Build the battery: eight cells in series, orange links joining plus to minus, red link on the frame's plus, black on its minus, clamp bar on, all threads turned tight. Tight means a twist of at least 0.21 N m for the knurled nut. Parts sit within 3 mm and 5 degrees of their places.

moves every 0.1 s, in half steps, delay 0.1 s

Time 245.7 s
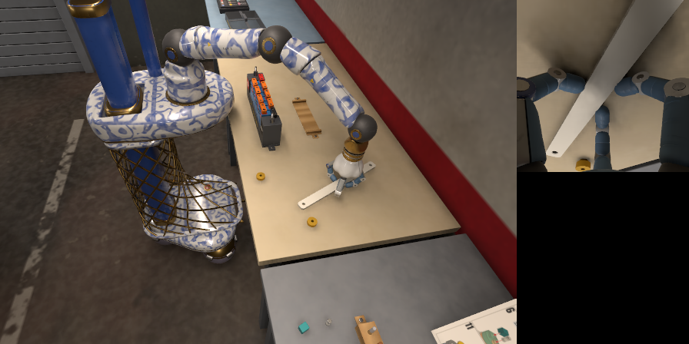C548 R572687403500600499556499417036t500470632i519511632m477512631e514592450

Ri497498501
Ri497498501
Ri499499501
Rt500500501i499499500m502500500
Rt500503500i497497498m505498498
Rt500504499i494496496m507496497
Rt500504500i495495497m505497498
Rt500503500
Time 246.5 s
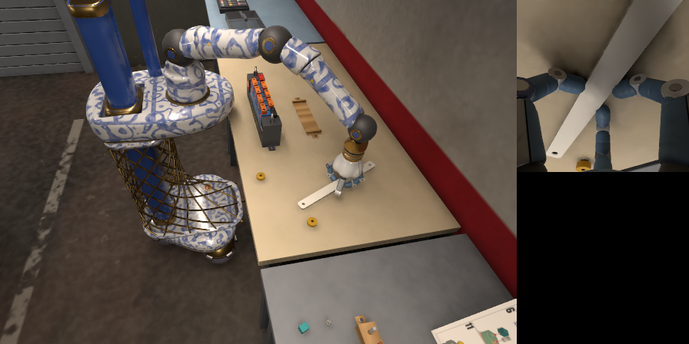C548 R572687403500600500556500417031t500471631i516511631m481511630e514592450

Rt500503500
Rm501498500
hold
R500506500
R500502500i497494499m500497500
R499496502
R497488503
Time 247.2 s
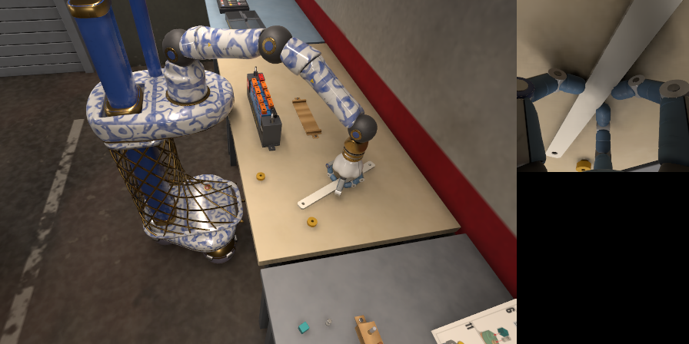C548 R572687403499600500556500417030t500470631i514510631m482511631e514592450

R496480505500498500500t500505499i498494498
R493472510500494500500
R488466517500492500500
R480456532500490500500
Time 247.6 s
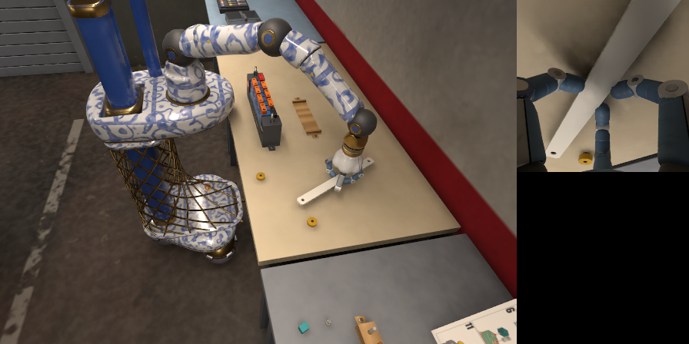C548 R570682405500600499558500419030t500470632i514510632m482510631e514587452

R473450542500486500500i499493497
R467452548501482502500
R465454552501480502500
R463456554500480500500
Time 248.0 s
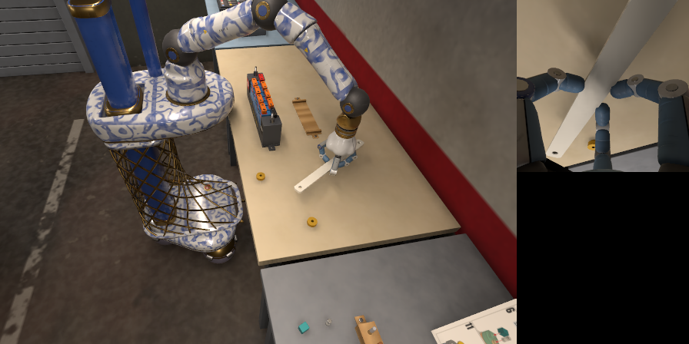C548 R564672414500600500567500426030t500470632i515509632m482510631e510572458

R462458556500478500500
R460460555501478502500m499498500
R460462557501478502500
R462464557501478502500
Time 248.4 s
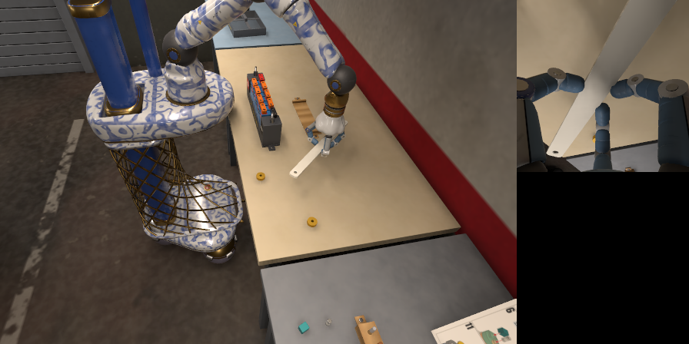C548 R556663426500600500578499438030t500470632i515509632m482510631e502558466

R462464557501478502500
R460466557502478501500
R460468557500480500500
R459468559499478502500
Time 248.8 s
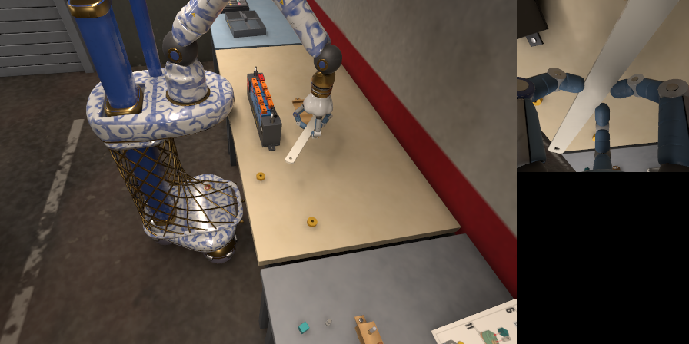C548 R547656439501600500588500452030t500470632i515509632m481510631e492547473

R459468559501478502500
R460466557501478502500
R460468557501478502500
R460470557502478501500
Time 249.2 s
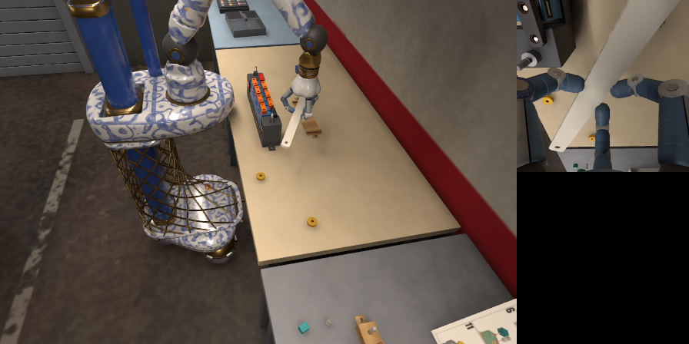C548 R538649452500600500594500467030t500470632i515509632m481510631e480539479

R459470559500478500500t500506497i498494497m499497500
R459470559499478502500
R459472559501478502500
R459476559501478502500
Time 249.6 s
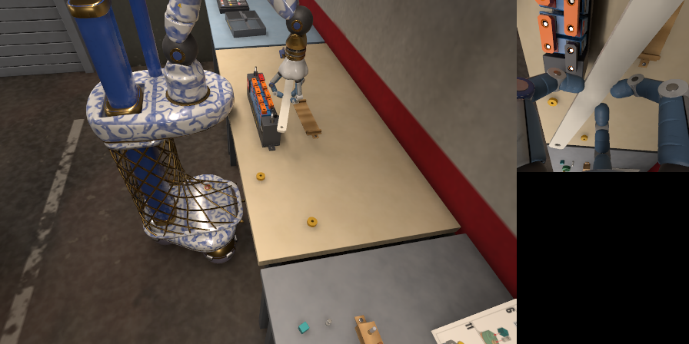C548 R529643465500600500599500484030t500470632i515509632m481510632e467533483

R459476561502478501500
R459480561502478501500
R456484562499476502500
R459492561499476502500
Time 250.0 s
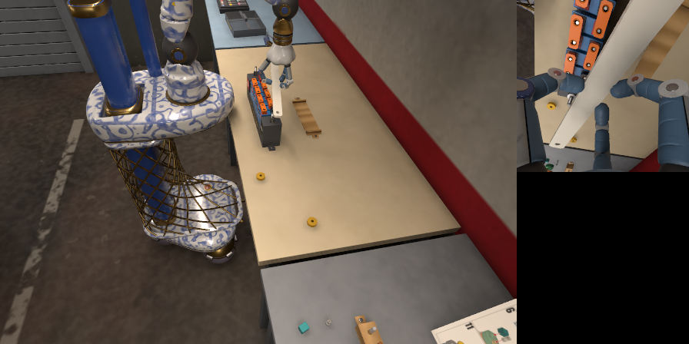C548 R520638479500600500600500501030t500470632i515509632m481510632e455529485

R460502557502478501500
R468514545502484501500
R478524531502488501500
R488526517
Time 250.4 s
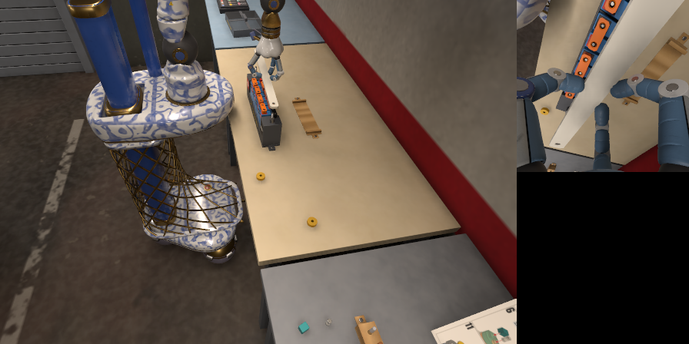C548 R512640490500600500599500516030t500470632i515509632m481510632e447528486

R496522507
R499512502
hold
hold
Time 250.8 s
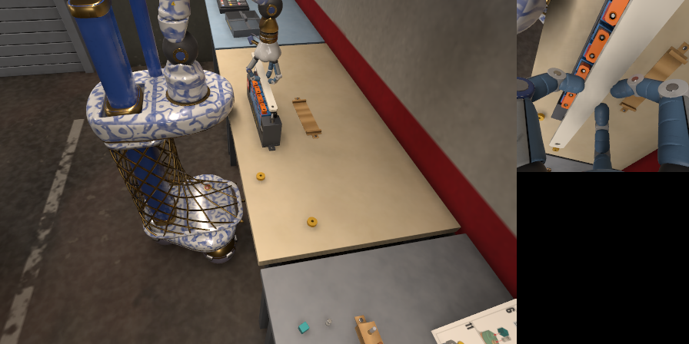C548 R511644492500600501598500518030t500470632i515509632m481510632e449529486

hold
R500504500498500499500
R500510500495500496500
R501516498490500493500
R502516499488502490500
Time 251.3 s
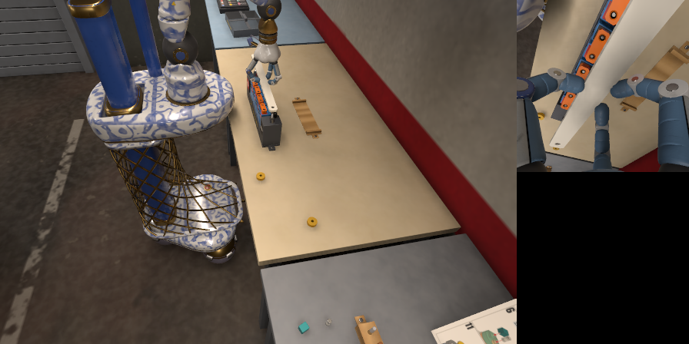C548 R511646491502600498598499517030t500470632i515509632m481510632e450529487

R502514501
R500510500497500497500
R501506498
hold
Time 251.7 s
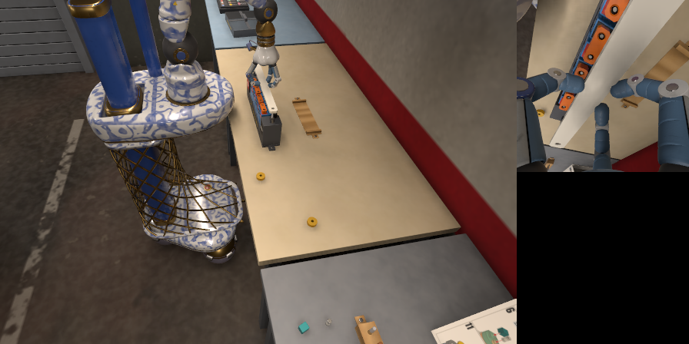C548 R511649491506600493598496517030t500470632i515509632m481510632e451529487

hold
hold
R500502500
R500506500501500498500
R500510500
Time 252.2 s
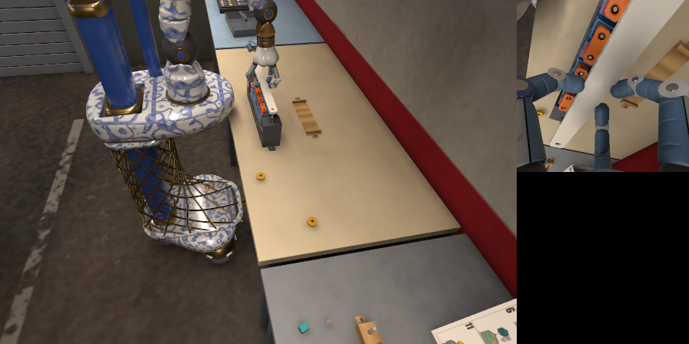C548 R511649491506600493598495517030t500470632i515509632m481510632e451529487

R500510500
R500510500
R500508500
R500504500
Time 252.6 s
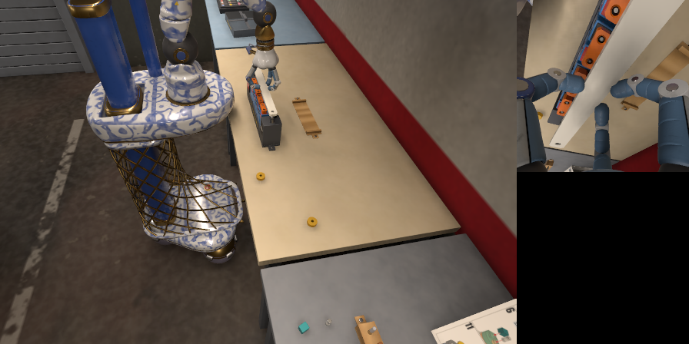C548 R511652491507600493598495517030t500470632i515509632m481510632e453529488

hold
hold
R500506500
R500512500
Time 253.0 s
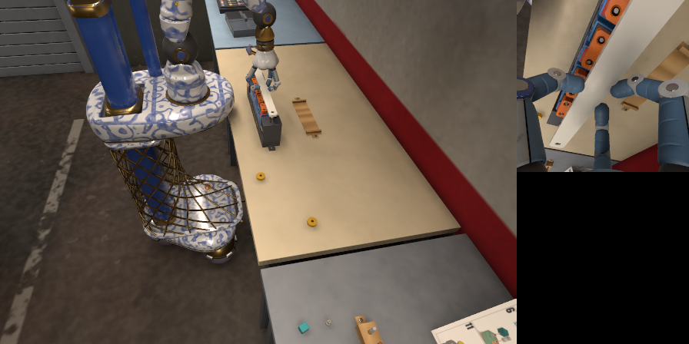C548 R511652491507600493598495517030t500470632i515509632m481510632e454529488

R500514500
R500514500
R500512500
R500510500t500504499i499496498m499498499
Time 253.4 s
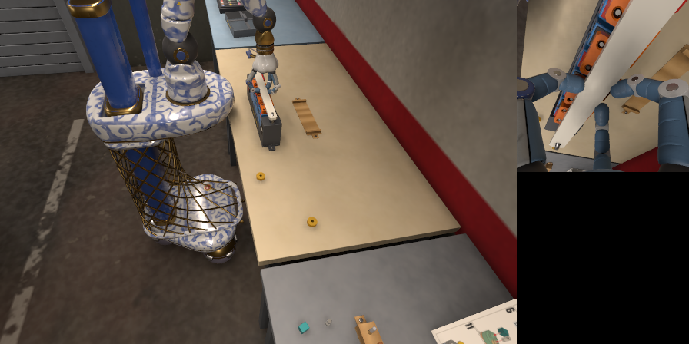C548 R511656491507600493598495517030t500470632i515509632m481510632e457530488

R498508499t500501500i500499500m500499500
Rt500500501i501500500m499500500
R500500500t500499500i501501500m499501500
Rt500498502i502501500m498501500
